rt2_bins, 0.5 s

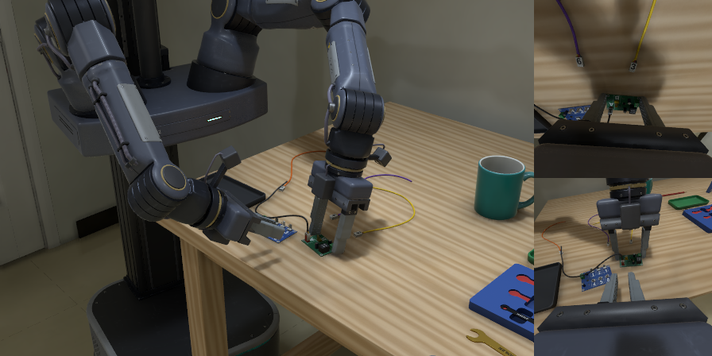R 624 -63 53, 0 83 -55, 100 -1 0, 18. L 646 34 14, 0 -26 -97, 100 -1 0, 59. Camera 1406 -527 602, -77 45 -45, 52 86 -3

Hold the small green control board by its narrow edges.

0 128 104 151 128 128 128 212 128 128 129 128 128 128 142
